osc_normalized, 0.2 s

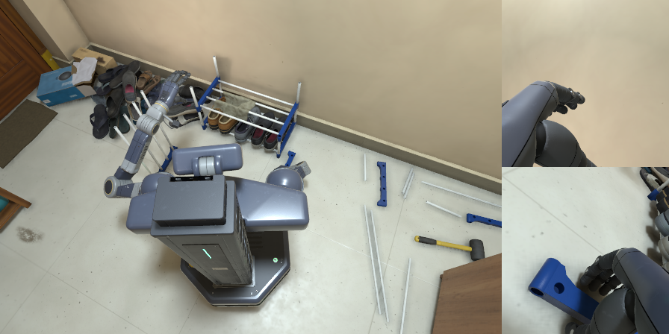R 423 -239 23, 0 1 -100, 44 90 0, 50, tips 15 14 124, 21 79 125, 4 79 125, -13 80 122, -28 82 109. L 561 174 672, 73 -41 -54, -48 25 -84, 96, tips 15 12 123, 21 -106 124, 4 -107 126, -13 -107 121, -28 -105 102. Base. Camera -328 -140 1586, 48 4 -88, -1 -100 -5

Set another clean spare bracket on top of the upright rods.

[-0.001, 0.001, -0.020, 0.000, 0.000, 0.000, -0.04, 0.000, 0.000, 0.000, 0.000, 0.000, 0.000, 0.000, 0.000, 0.000, 0.000, 0.000, 0.000, 0.000, 0.000, 0.000, 0.000, 0.000, 0.000, 0.000, 0.000, 0.000, -1.00, 0.000, 0.000, 0.000, 0.000, 0.000, 0.000, 0.000, 0.000, 0.000, 0.000, 0.000, 0.000, 0.000, 0.000, 0.000, 0.000, 0.000, 0.000]
